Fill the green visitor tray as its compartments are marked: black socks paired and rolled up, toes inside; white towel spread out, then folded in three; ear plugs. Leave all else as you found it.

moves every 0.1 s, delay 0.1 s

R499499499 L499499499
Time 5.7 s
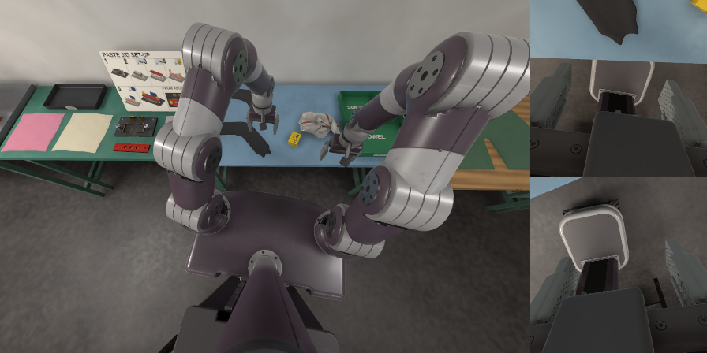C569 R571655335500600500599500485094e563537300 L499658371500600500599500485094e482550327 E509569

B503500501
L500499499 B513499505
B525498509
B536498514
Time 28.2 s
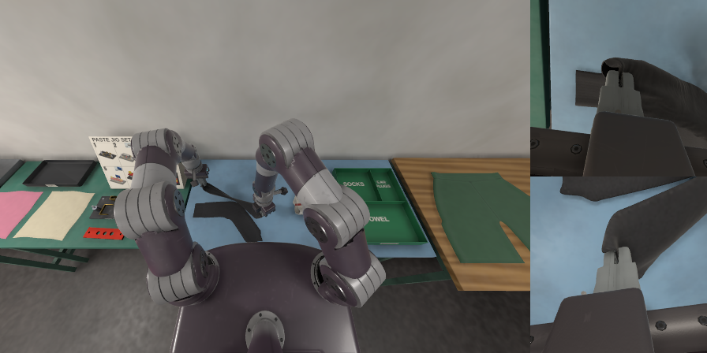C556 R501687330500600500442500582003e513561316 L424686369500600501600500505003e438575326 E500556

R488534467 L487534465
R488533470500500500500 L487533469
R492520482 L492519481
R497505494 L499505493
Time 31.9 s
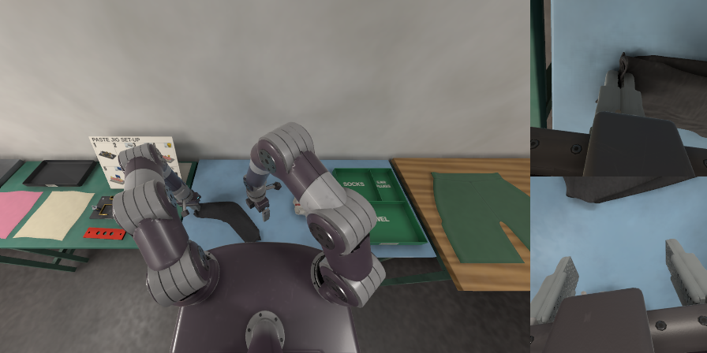C556 R496681335504600496443506582094e513560312 L414712348509600500599491506004e421589327 E500556

hold
R500499499
hold
hold
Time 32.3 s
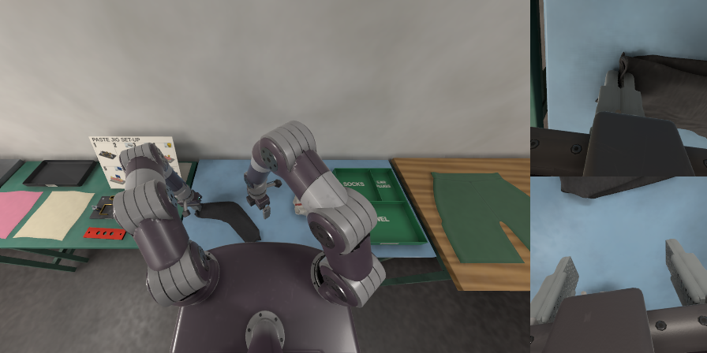C556 R497680336504600497442505582094e514560313 L415712348509600501599491506004e422589327 E500556

hold
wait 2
R501500501500498500500
R500500504501494500500
R498502510503489500500
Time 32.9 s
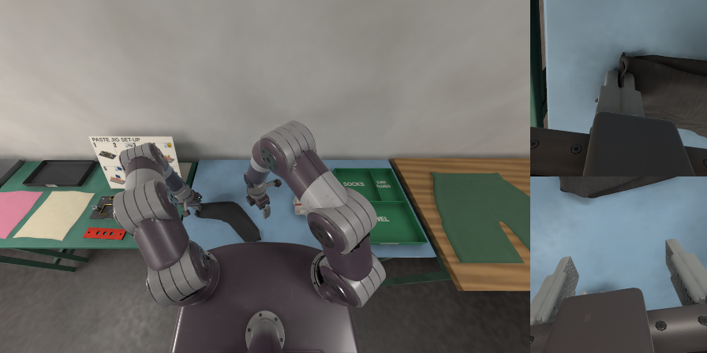C556 R496680337504600497440505580094e514560313 L416712348509600501599491506004e422589327 E500556

R497503516505483499500
R494504522507476498500
R491505527509469498500
R488505532511463497500
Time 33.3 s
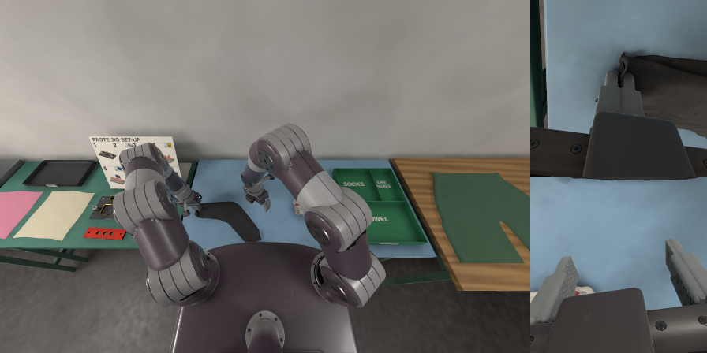C556 R494682345506600507419501558094e512563314 L415712348509600501599491506004e422589327 E500556

R484505536512458496500
R478504538513453495500
R473503539515449493500
R468502539516446491500
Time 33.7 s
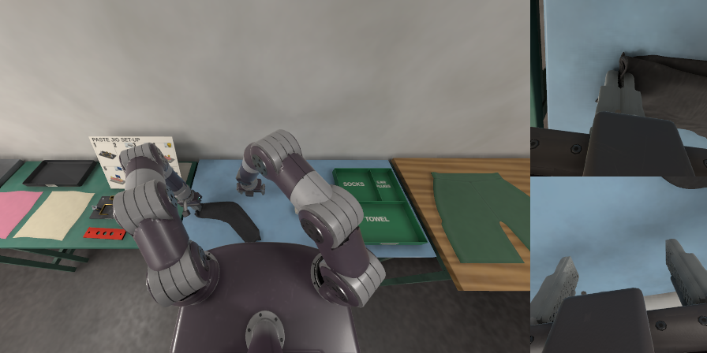C556 R485684361501596527400503495094e509569316 L416712348509600501599491506004e422589327 E500556

R463500536518444489500
R460498532519443487500
R459497527520442484500
R457497522521442483500
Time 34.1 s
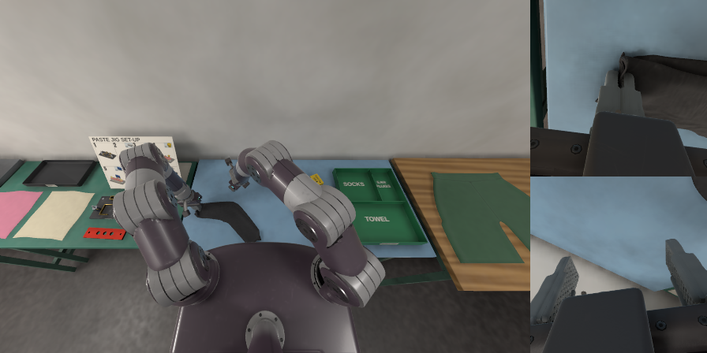C556 R469685376486587547441530425094e505577317 L416712348509600501599491506004e422589327 E500556

R457497515522443482500
R461498509522445480500
R464499505522448480500
R468501501522452480500
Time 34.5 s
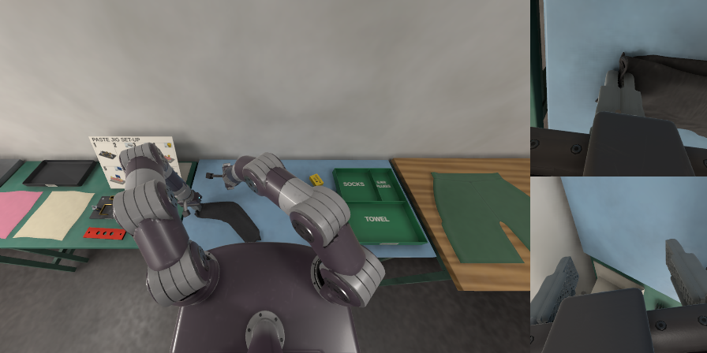C556 R451685382467578554525562426094e503587316 L416712348509600501599491506004e422589327 E500556

R472501498522455480500
R477501496521459481500
R483502495520464483500
R486502495518469484500
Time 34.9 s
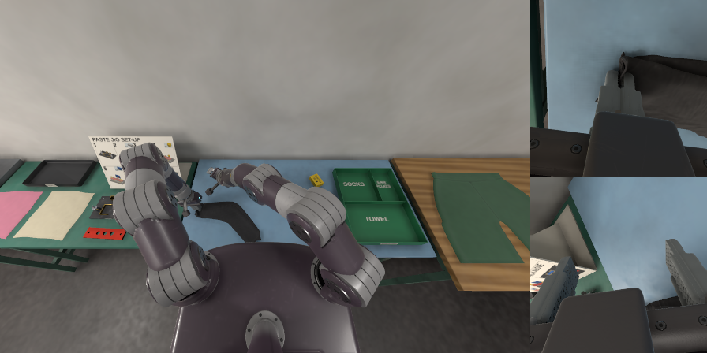C556 R440686381455572552577561483094e502596314 L416712348509600501599491506004e422589327 E500556

R489502495515475486500
R492502496512480489500
R496502497509486492500
R498500498505491495500
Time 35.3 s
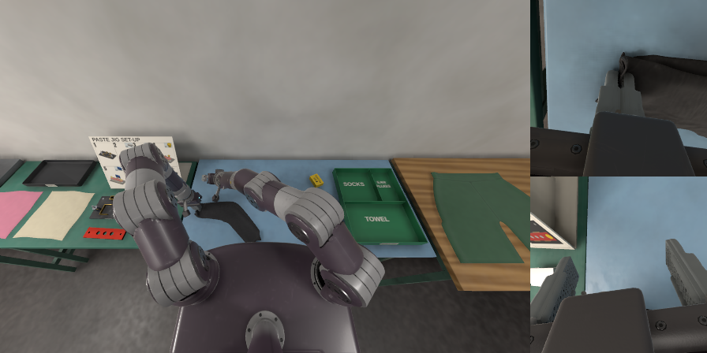C556 R435687380451571550587543524094e502602312 L416712348509600500599491506004e422589327 E500556

R499499499502496498500
hold
hold
R501499499 L501485499500498502500
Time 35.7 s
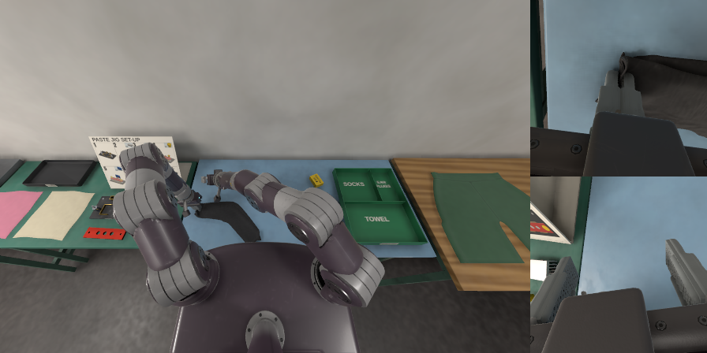C556 R435687379450571550587539531094e503603312 L416712348509600500599491506004e422589327 E500556

L501469500500497504500
L501462501499497504500
L501460501499496504500
L500460500499496504500
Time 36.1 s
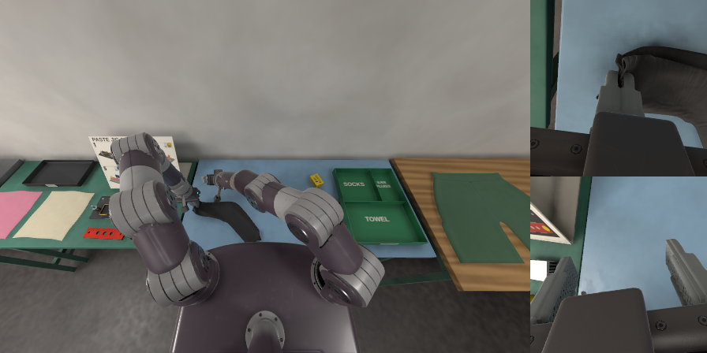C556 R435687379450571550587540531094e503603312 L416699349504600501599496510004e425579325 E500556

L500463501499496503500
L501477500
L501492499500499501500
hold
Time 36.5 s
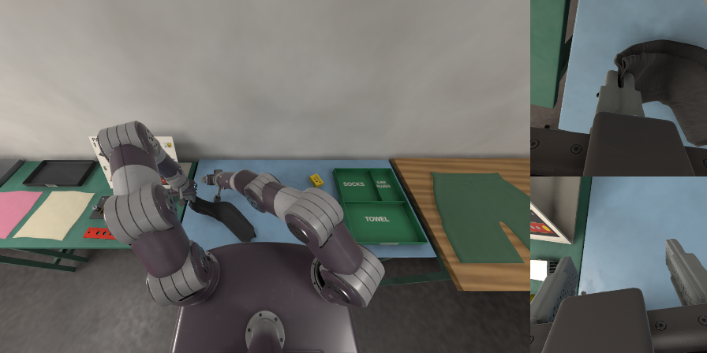C556 R435687379450571550587540531094e503603312 L415687349501600500599499515004e429567322 E500556

hold
hold
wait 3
L500494500500499501500
L500489501501498501500
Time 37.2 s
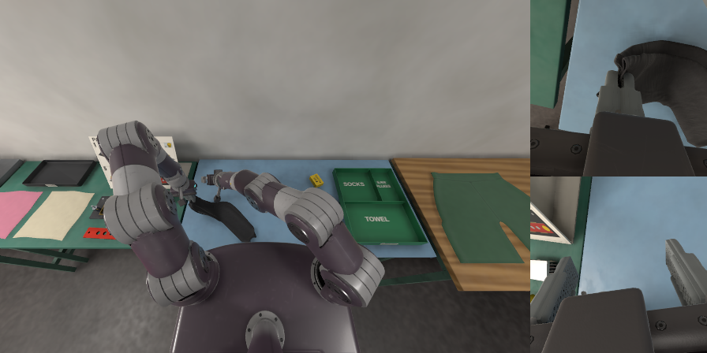C556 R435687379450571550587540531094e503603312 L416687349500600500599500515004e429567322 E500556

L500484502502497500500
L500480503502496500500
L499474504502495501500
L499469505503494501500
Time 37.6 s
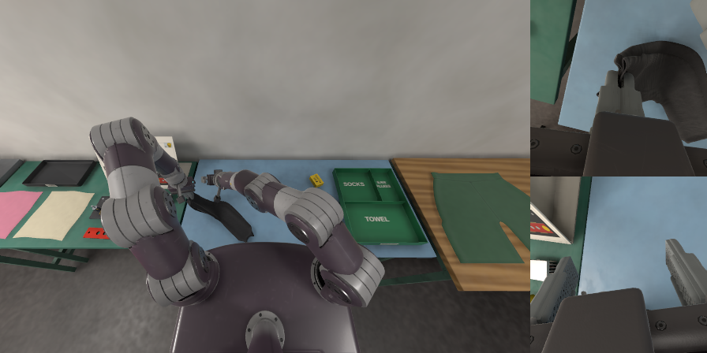C556 R435688379450571550587540531094e503603312 L415681350500600503598500519004e430562319 E500556

L499464506504492501500
L498459507504491501500
L498454509505491501500
L497451510505490501500
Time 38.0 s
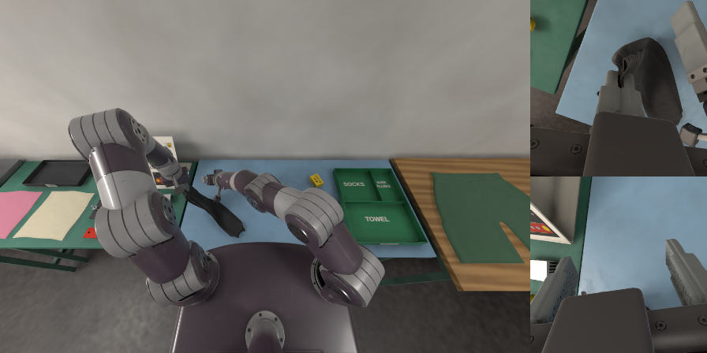C556 R435688379450571550587540531094e503603312 L414665353497600508595500530004e434552311 E500556

L496450512506489501500
L495451514506489501500
L494454518507490501500
L493457521508491501500
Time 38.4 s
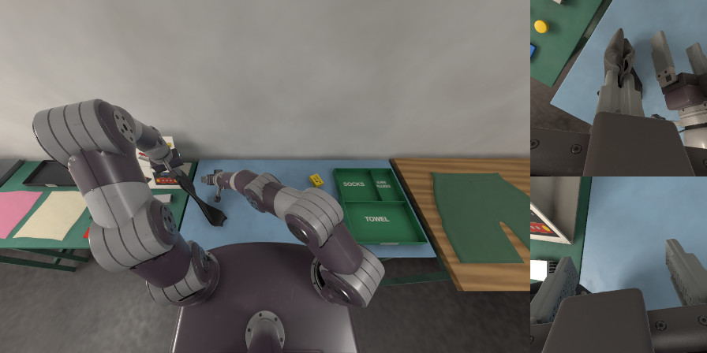C556 R435687379450571550587540531094e503603312 L412643359494598517589498545004e439542302 E500556

L492459525509491501500
L492462527509491501500
L493466530509491501500
L495470531509492501500
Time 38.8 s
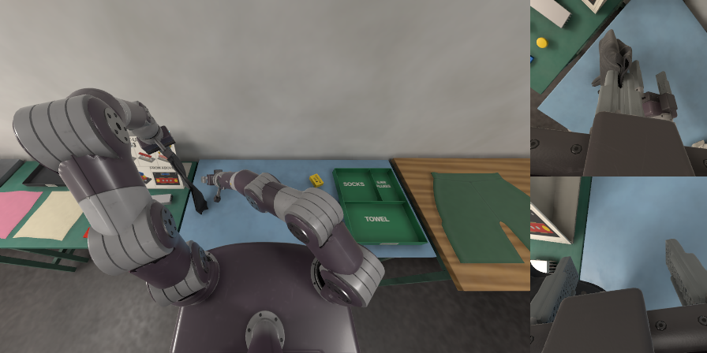C556 R435688379450571550587540531094e503603312 L408626370489595528582493556004e441538298 E500556

L499475532509493501500
L503479532509494500500
L507483528508496499500
L512487523507497499500
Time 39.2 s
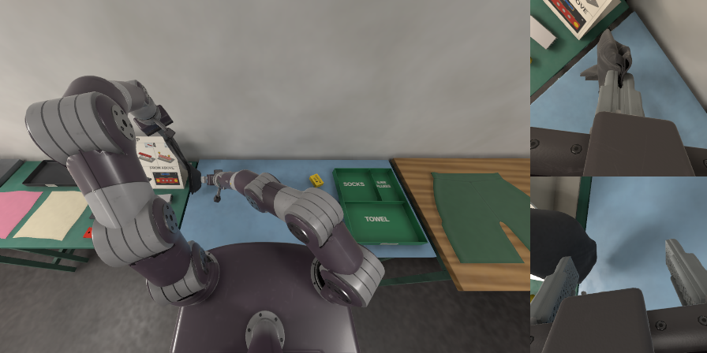C556 R435688379450571550587540531094e503603312 L407615383485592537576487563004e441539302 E500556

L517491515505497499500
L521492509503498498500
L523494503502499497500
L524497499501500497500
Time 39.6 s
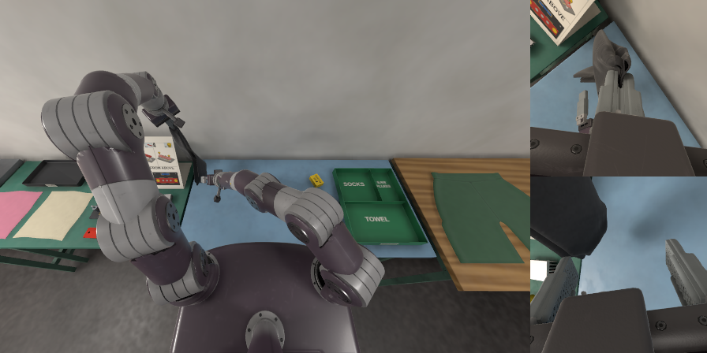C556 R435688379450571550587540531094e503603312 L413610392485589544572480566004e443540304 E500556

L523499495500500497500
L521499492499500498500
L518499491499501498500
L514500490498501498500
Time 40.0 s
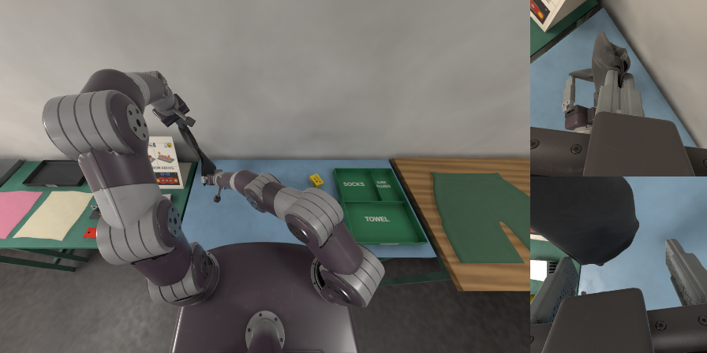C556 R435688379450571550587540531094e503603312 L423610391488589544572477566004e447538301 E500556

L510499491
L508499493
hold
L502498498
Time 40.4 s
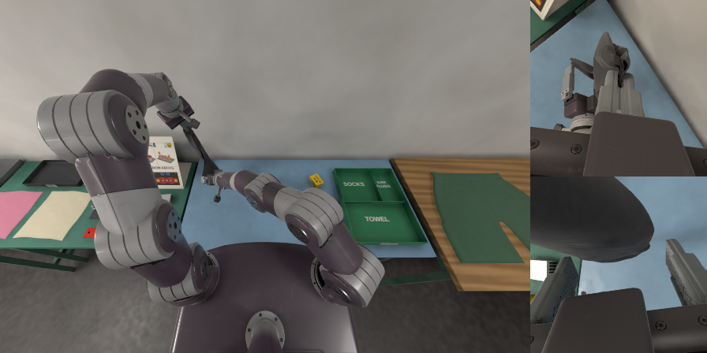C556 R435688379450571550587540531094e503603312 L427610388490590543572477566004e448537299 E500556

hold
hold
hold
hold
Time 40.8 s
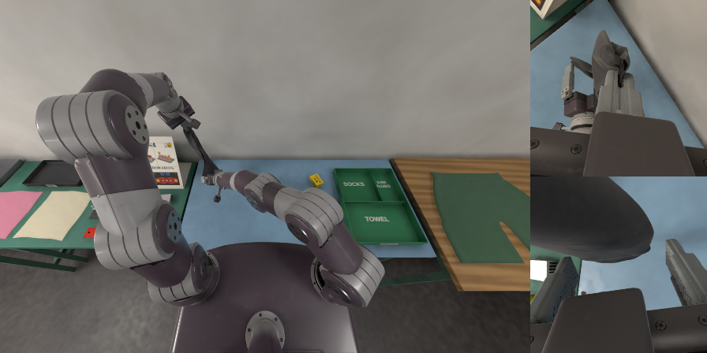C556 R435688379450571550587540531094e503603312 L427610388490590543572477566004e449536299 E500556

hold
hold
hold
hold
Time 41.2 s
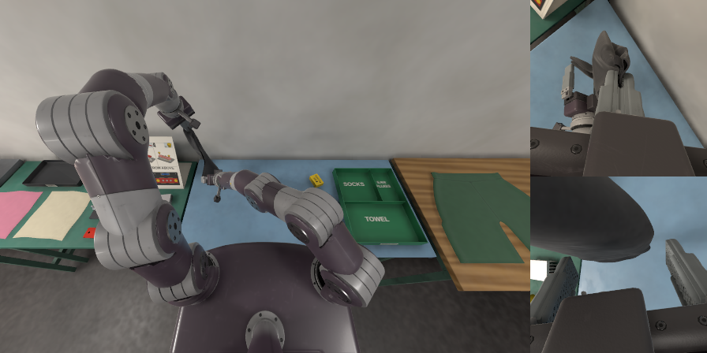C556 R435688379450571550587540531094e503603312 L427610388490590543572477566004e448536299 E500556

hold
L501499499500498499500
L501499499500497498500
L501499500501496498500
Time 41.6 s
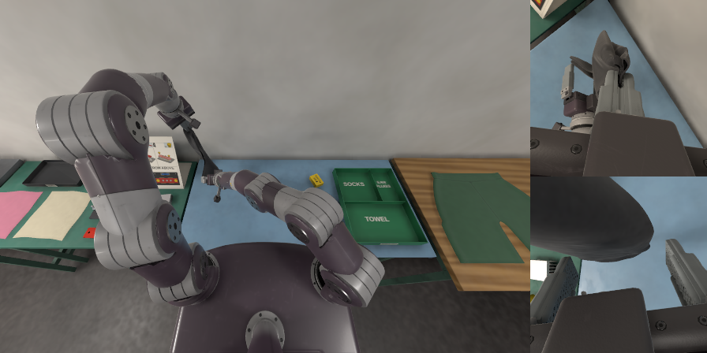C556 R435688379450571550587540531094e502603312 L427610388490590542571476566004e448537299 E500556

L501498501501494497500
L501498501501492496500
L501499502502491496500
L500499502502490495500
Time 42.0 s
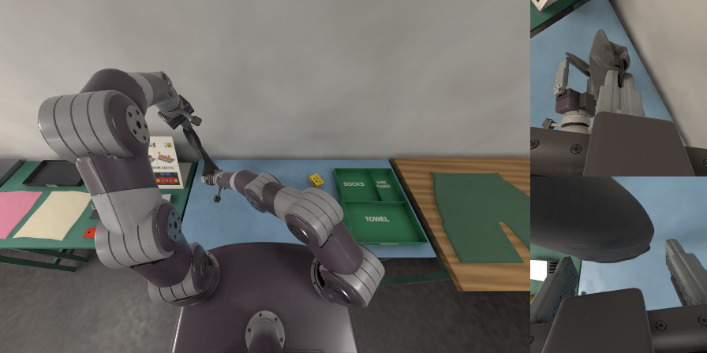C556 R435688379450571550587540531094e502603312 L427610389491590543563473572004e448537299 E500556

L500499502502488494500
L500499502502486494500
L501499502502485493500
L501498501502485493500
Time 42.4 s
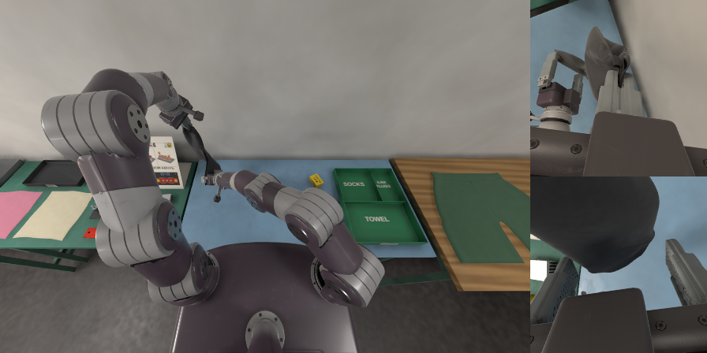C556 R435688379450571550587540531094e503603312 L427610390491590543550466580004e448537300 E500556

L501498499502485493500
L502498498502485493500
L502499497502485493500
L502499496501486493500
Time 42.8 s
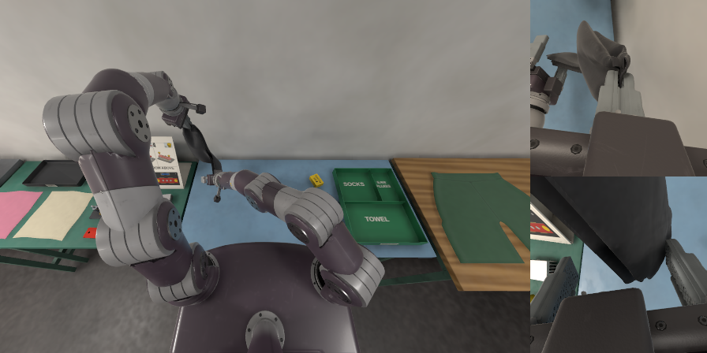C556 R435688379450571550587540531094e503603312 L427610391490589544523459588004e448537301 E500556

L502499495501487493500
L502499495501489495500
L502499494500491496500
L502498494500492496500
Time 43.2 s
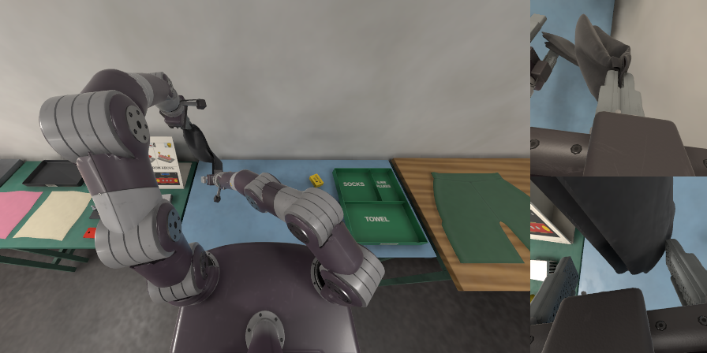C556 R435688379450571550587540531094e503603312 L427610389490590543503457590004e448537300 E500556

L501498495501493497500
L501499496500495498500
L502499497500497498500
L502499498
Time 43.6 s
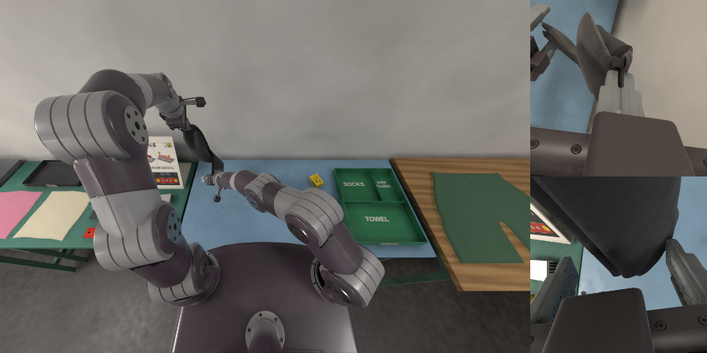C556 R435688379450571550587540531094e503603312 L427610387490590543489456589004e448536298 E500556

L501499498500499500500
hold
hold
hold
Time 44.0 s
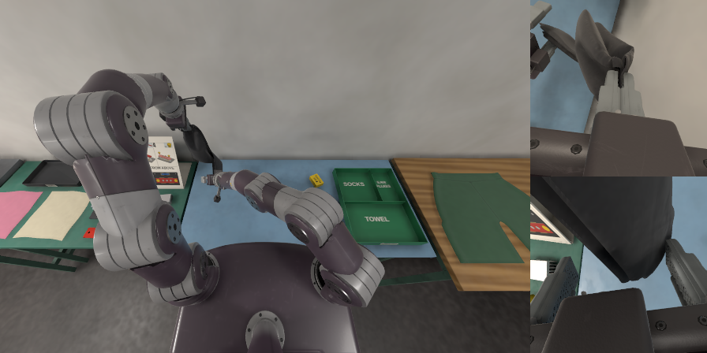C556 R435688379450571550587540531094e502603312 L427610387490590542487457589004e449536298 E500556

hold
hold
hold
hold
L500500496
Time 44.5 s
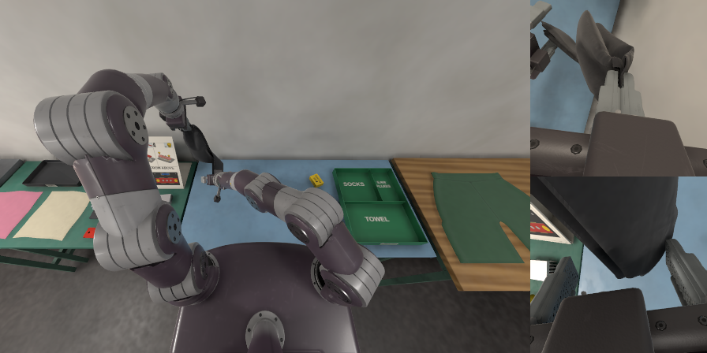C556 R435688379450571550587540531094e502603312 L427610387490590542488457589004e449536298 E500556

L499501494499500500500
L498501494498500500500
L497501494
L497501494499499500500
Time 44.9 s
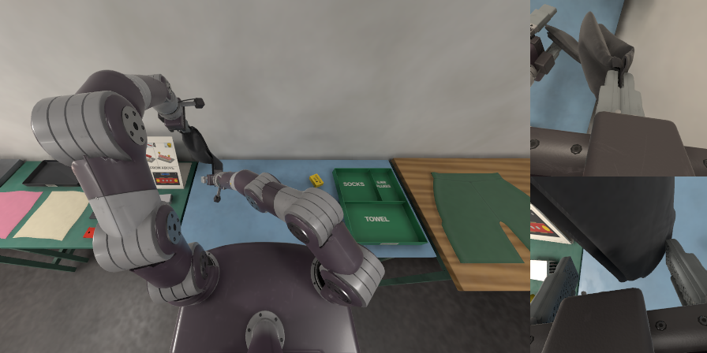C556 R435688379450571550587540531094e502603312 L426611385490591541488458590004e448536298 E500556

L498501494498499500500
hold
hold
hold
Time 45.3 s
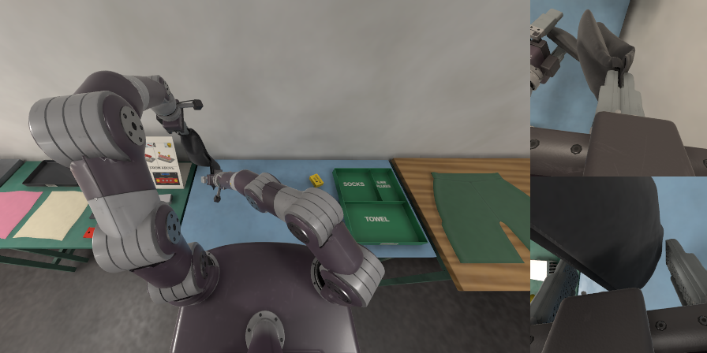C556 R435688379450571550587540531094e503603312 L425612384490592539487460591004e448536298 E500556

R501499499500500500460
R501499499500500500460
R501499499500500500460
R501499499500500500460
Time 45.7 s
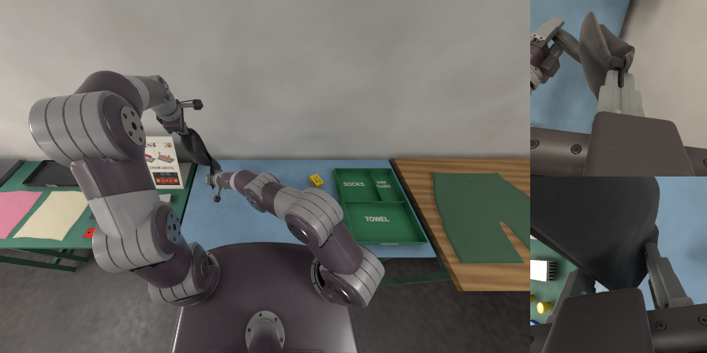C556 R434688379450571550587540531054e502603312 L425612384490592539487460591004e448536298 E500556

R501499499501500500463
hold
R501498499
hold
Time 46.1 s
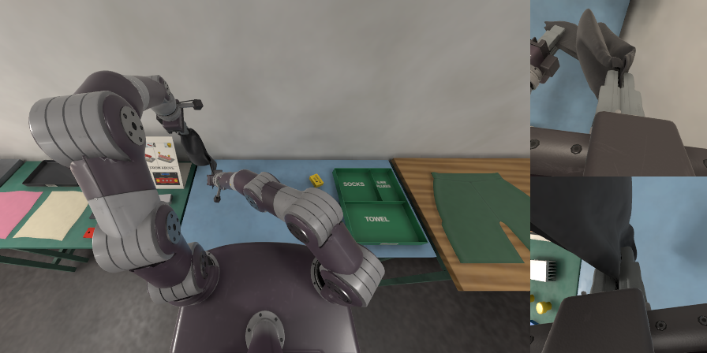C556 R434688379450571550587539531008e502602312 L425612384490591539487460591004e448536298 E500556

hold
hold
hold
hold
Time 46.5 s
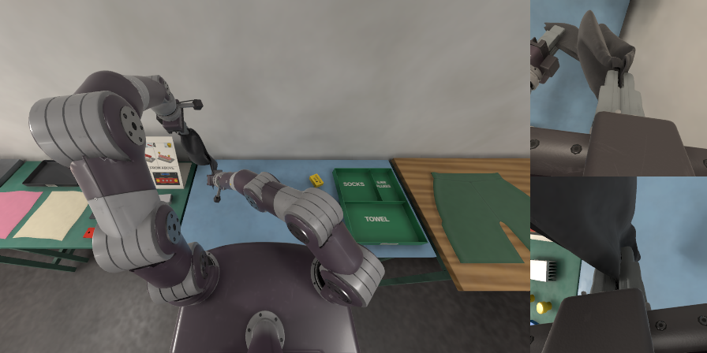C556 R435688379450571550587539531008e502602312 L425612384490591539487460591004e448536298 E500556

hold
R502498499
hold
hold
hold
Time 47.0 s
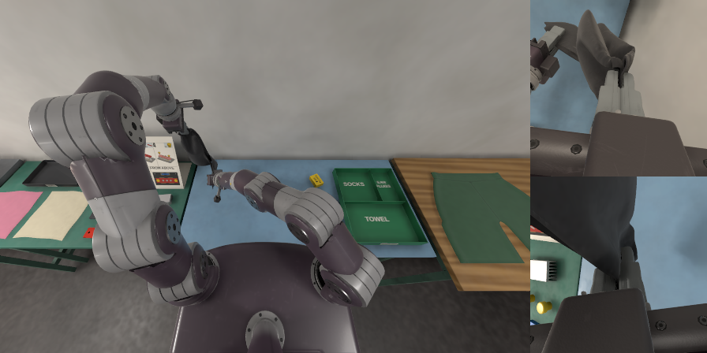C556 R435687379450571550587539531008e502602312 L425612384490591539487460591004e448536298 E500556

hold
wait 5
R501499499489515511500 L503503505500508503500
R501499499477531523500 L505508510499515506500
R501499500474537526500 L503511509497516506500
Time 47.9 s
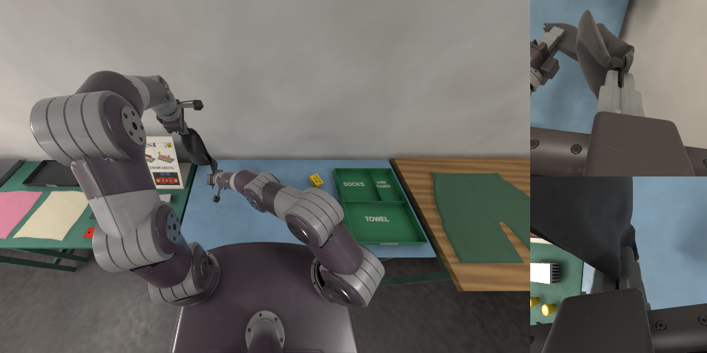C556 R435687379450571550586547520008e503603312 L426612385490591540492460591004e448537299 E500556

R501499500474537526500 L499511506497516506500
R501499499474537526500 L497510503497516506500
R501498498475537526500 L497510502497516506500
R501499498475537526500 L497510502496516507500
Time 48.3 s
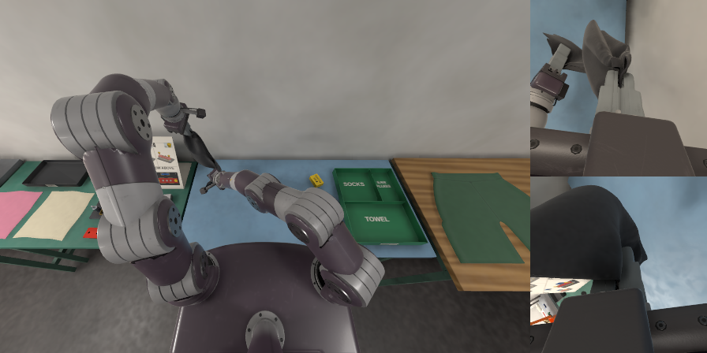C556 R435687379450571550552570452008e503603312 L425618388491592537519465592004e447540304 E500556

R501499499474537526500 L497511503496516507500
R501500499474537526500 L497511503498516506500
R501499499474537527500 L497511503498516506500
R501498499475537526500 L496510501498515506500
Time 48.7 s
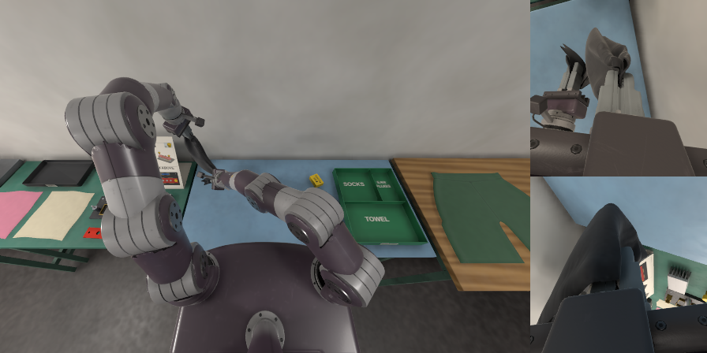C556 R435688379450571550486550415008e503603312 L423623390491593535544472585004e445543308 E500556

R502499499475537526500 L494511499497514505500
R501499499475536526500 L490512495497512504500
R501499499474537526500 L486512492496509503500
R501499499474537526500 L484513490496507502500
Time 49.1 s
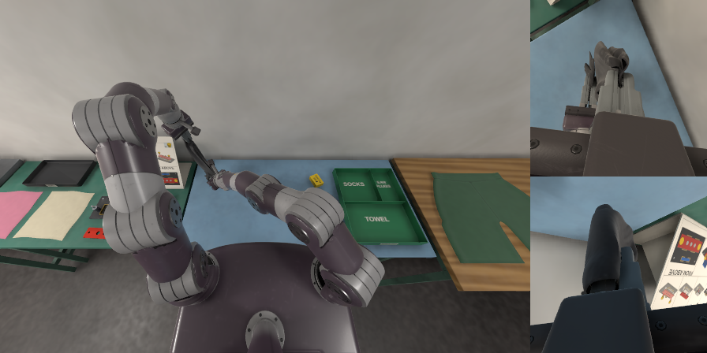C556 R435687379450570550429499430008e503604311 L420629390492594532563480575004e443545311 E500556

R501499499475537526500 L485514489497507502500
R501499499474537526500 L486514489497508502500
R501498498474536526500 L487514490497508502500
R502499498474536526500 L488515490496508501500
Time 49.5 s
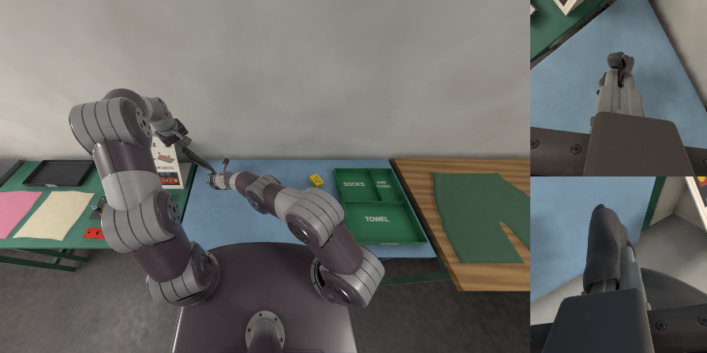C556 R435687379450571550415448488008e503604311 L413636386493596528572486568004e439548312 E500556

R501499499474537526500 L489516490496508501500
R501499499474537525500 L490517490496508501500
R501500498474537525500 L490517489496507500500
R502500498474537526500 L491518487497505499500
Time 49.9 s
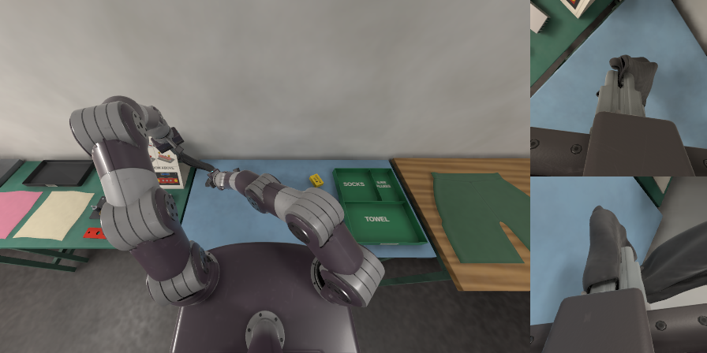C556 R435687379450571550453430553008e503603312 L407643382495597523580490559004e435551314 E500556

R502499499475537526500 L493518485498504498500
R501499499475537526500 L495519484497502497500
R501499498474537526500 L498520483496501496500
R501500498474536526500e497496503 L500521484497501495500
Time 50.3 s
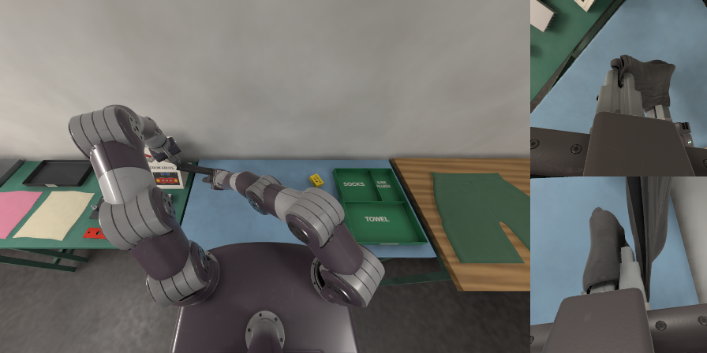C556 R435687379450571550521453586007e504605311 L404652376500598518583490555004e430555316 E500556

R501499498475535525500e495491506 L502521485497501495500e494506503
R502499499475536525500 L504522486498501495500
R501499499474537526500 L505522488499501495500
R501499498474537526500 L507521489500499495500
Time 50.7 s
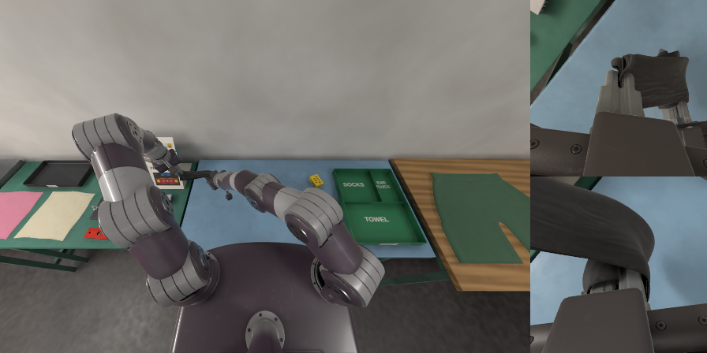C556 R435688379450571550569498573007e503603312 L404662370507599514583486554004e426560317 E500556

R501499498474537526500 L509520490501497495500
R501498499475537526500 L511518491503495494500
R501498500476536525500 L512516492504495494500
R501498501484523517500 L507509494503497496500
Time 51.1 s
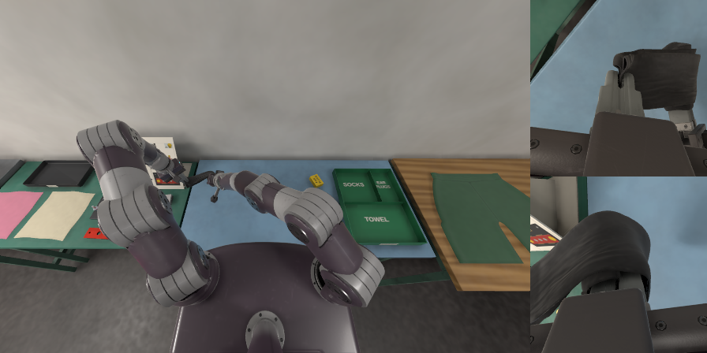C556 R435689379450571550584554507007e503604312 L408674366517597517578476558004e423565318 E500556

hold
L500499498
hold
hold
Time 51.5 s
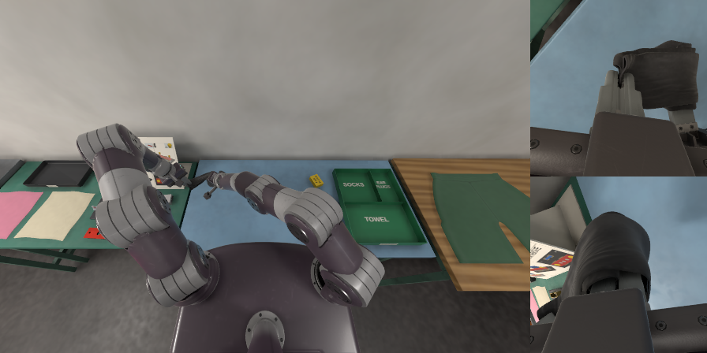C556 R435689379450571549574565482007e503605311 L410676365520596520575471559004e422566318 E500556

R502497501489516511500 L506505498501497498500
R502497501480530520500 L511511497503495495500
R502498501486522515500 L508508496
L502502497
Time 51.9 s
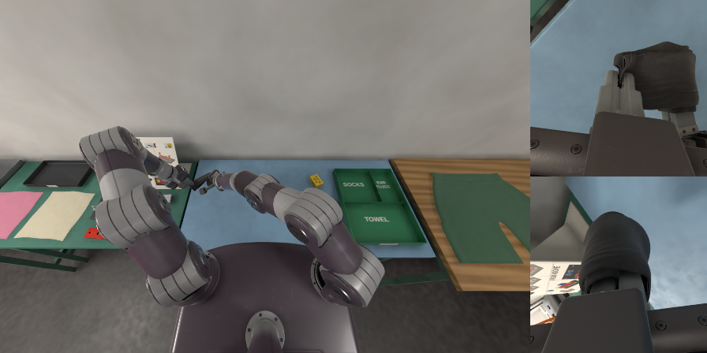C556 R434689379450571549554570453007e503604312 L413680365524594524571466562004e422568318 E500556

L500499498500500500500
R503497502
L500499497
hold
